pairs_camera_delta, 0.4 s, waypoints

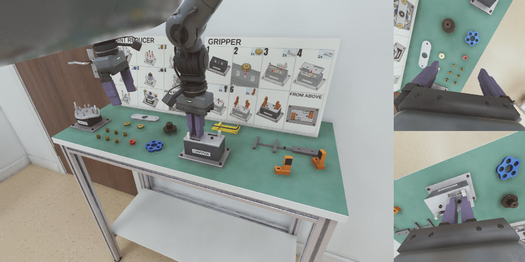R -1 2 641, 5 85 53, -85 -24 47, 14. L -228 -115 681, 18 84 50, -16 53 -83, 94. Base. Camera 415, -5 -85 -52

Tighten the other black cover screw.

R: position x=+1 y=+1 z=+1 rotation rx=+0.1 ry=+0.1 rz=+0.1 grip=-14 | L: position x=+0 y=+0 z=+0 | base forward=+0 left=+0 turn_left=+0.0
